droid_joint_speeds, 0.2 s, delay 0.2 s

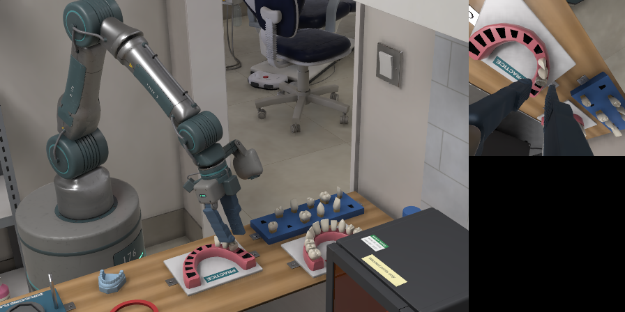R joints 16 15 112 9 36 -13, 558 -125 64, 30 1 -95, 15 99 6, 28. Torso joints 109. Camera 1175 -1347 958, -40 80 -46, 90 43 -4

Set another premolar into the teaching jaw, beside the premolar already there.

[-0.33, -0.07, 0.10, -0.27, -0.21, 0.84, 0.69, 0.000]
